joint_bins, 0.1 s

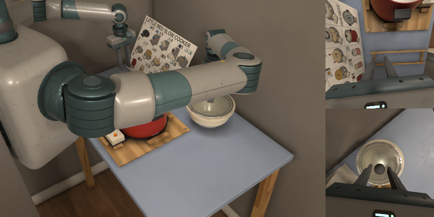R joints 80 26 -94 70 -96 79 -72, 726 -192 141, 0 0 -100, -90 -44 0, 58. L joints 79 37 -92 82 82 -80 -58, 686 252 149, 0 0 -100, -97 24 0, 32. Torso joints 808. Base. Camera -251 -666 961, 62 46 -64, 58 -81 -2

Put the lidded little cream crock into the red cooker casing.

131 129 129 130 130 131 129 115 128 122 128 126 128 127 134 65 128 128 128 128
